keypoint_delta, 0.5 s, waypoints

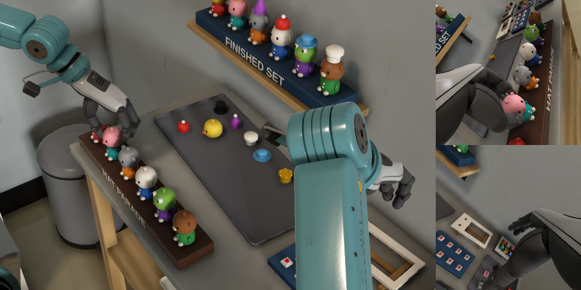R 186 581 517, 0 100 0, 82 0 57, 96, tips 15 -12 123, 21 106 124, 4 106 125. L -209 749 877, 1 100 0, -98 1 21, 31, tips 15 -23 124, 24 -69 125, 6 -69 125. Base. Camera 832, 0 66 75, 100 0 0

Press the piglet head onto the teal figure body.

R501501501499499499499500499 L500509501512501496485501502t501489498i499506499m500506498 B500500500
